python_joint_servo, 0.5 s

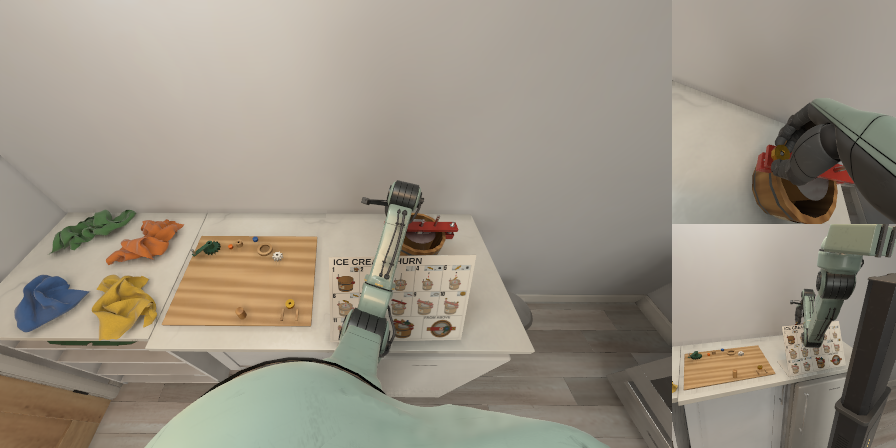R joints 46 31 93 1 -87 -1, 560 -465 206, 0 0 -100, 71 -70 0, 22, tips 19 35 149, 31 76 150, 9 76 150, -14 51 68. Torso joints 804. Base. Head -25 49. Camera 101 -34 872, 60 -28 -75, -43 -90 0
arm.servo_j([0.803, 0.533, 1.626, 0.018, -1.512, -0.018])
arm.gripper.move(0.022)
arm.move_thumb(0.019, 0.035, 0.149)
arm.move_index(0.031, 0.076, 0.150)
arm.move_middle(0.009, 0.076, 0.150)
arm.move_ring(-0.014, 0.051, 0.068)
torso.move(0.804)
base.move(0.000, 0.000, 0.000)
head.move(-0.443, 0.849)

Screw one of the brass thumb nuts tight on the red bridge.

arm.servo_j([0.702, 0.545, 1.606, -0.302, -1.570, 0.418])
arm.gripper.move(0.007)
arm.move_thumb(0.023, 0.062, 0.140)
arm.move_index(0.029, 0.064, 0.146)
arm.move_middle(0.008, 0.063, 0.145)
head.move(-0.442, 0.849)
